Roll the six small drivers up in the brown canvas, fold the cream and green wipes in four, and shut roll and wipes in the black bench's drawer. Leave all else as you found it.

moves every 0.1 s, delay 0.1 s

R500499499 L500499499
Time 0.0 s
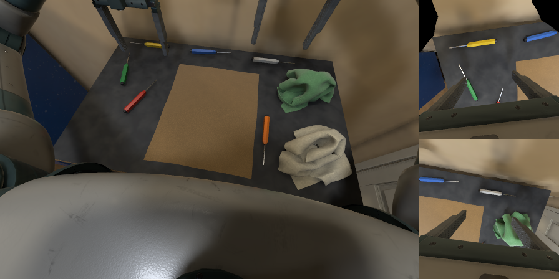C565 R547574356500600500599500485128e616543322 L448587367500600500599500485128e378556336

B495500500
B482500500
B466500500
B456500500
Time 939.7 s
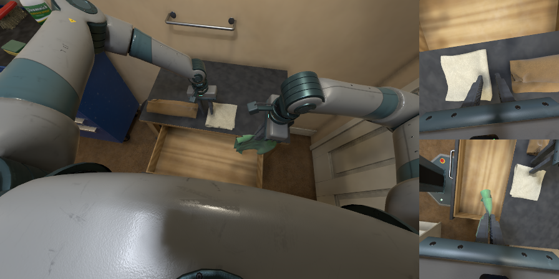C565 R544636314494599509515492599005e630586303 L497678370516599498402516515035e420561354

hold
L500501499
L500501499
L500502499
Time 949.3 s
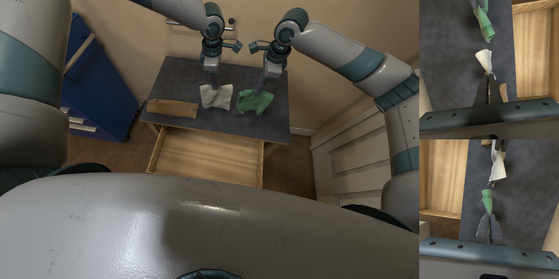C565 R550636368493600505515496599005e622578313 L506637376508600502485503401005e428529353

R500499499
hold
hold
hold
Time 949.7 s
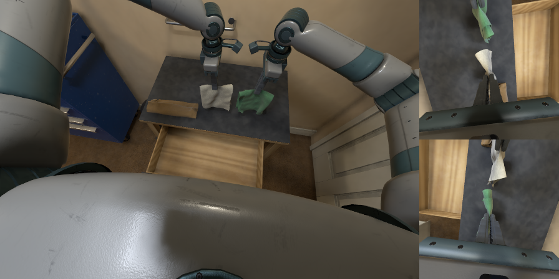C565 R551636368493600505515496599005e622578313 L506637376508600502485503401005e428529353

hold
hold
hold
hold
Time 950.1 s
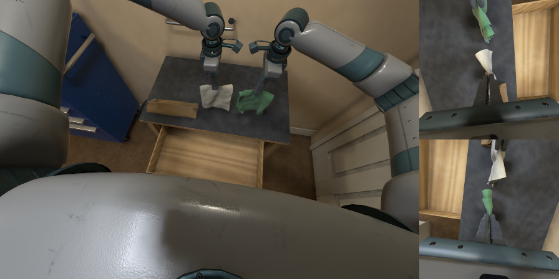C565 R551636368493600505515496599005e622578313 L506637376508600502485503401005e428529353

hold
hold
hold
hold
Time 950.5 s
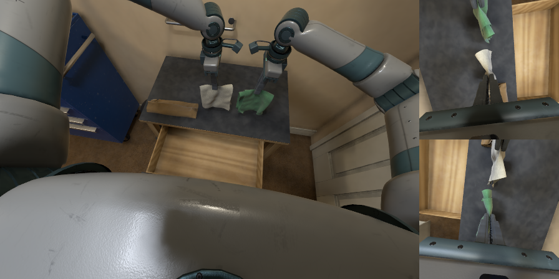C565 R551636368493600505515496599005e622578313 L506637376508600502485503401005e428529353

hold
hold
hold
hold
R499500499 L499500499
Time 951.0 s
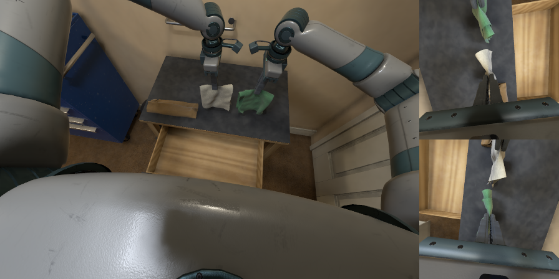C565 R551636368493600505515496599005e622578313 L506637376508600502485503401005e428529353

R499502499 L499502499501500500500
R499503499501500499500 L499505499502500500500
R500505499502500499500 L500507499503500499500e504503501
R500505499503500499500 L500509499503499499500e505503501
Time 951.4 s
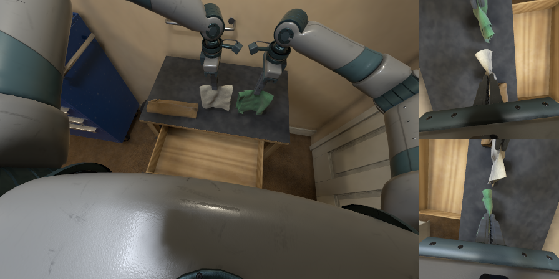C565 R550637368494600505515495599005e622579313 L505638376508600503485504401005e428530353

R500506498503501500500 L500510498503499499500
R499507496504500500500 L499510496504500499500
R498507491505500499500 L498509490505500499500e497508501
R497506485507500499500 L497507485507500499500e492511501
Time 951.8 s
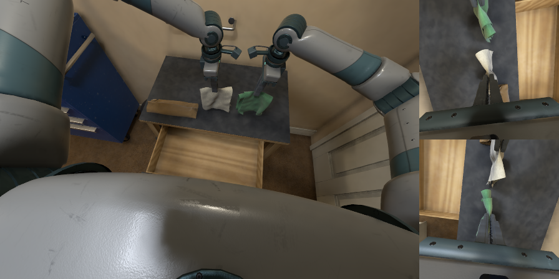C565 R551639368494599509515491599005e623580312 L505642375509599507485508401005e428530353

R496505481508500499500 L497505481508500499500e493510501
R496505479508500499500 L497504479508500499500e495504500
R497506478508500499500 L497505478508500499500
R497507478508500499500 L496506478508500499500
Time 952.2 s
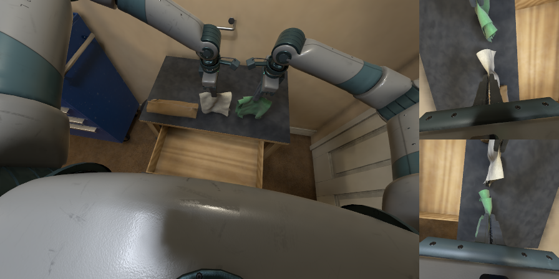C565 R550641363496598517515483598005e626582309 L505644370510598515485516402005e427532354

R497507478508500499500 L496506477508500499500
R496507477508500499500 L496507476509500499500
R495508476509500498500 L496507476509500498500
R495508476509500498500e504510490 L496507476509500498500
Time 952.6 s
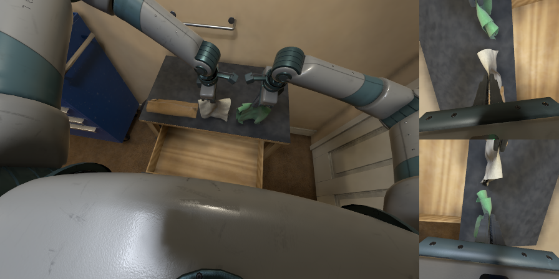C565 R548644355497596528514473595005e629587304 L503646362511596526486527405005e426534354

R496509475509500498500 L496508475509500498500
R496511474509500499500 L496510474509500499500
R496512474509500499500 L496511474509500499500
R495513474509500499500 L496512474509500499500
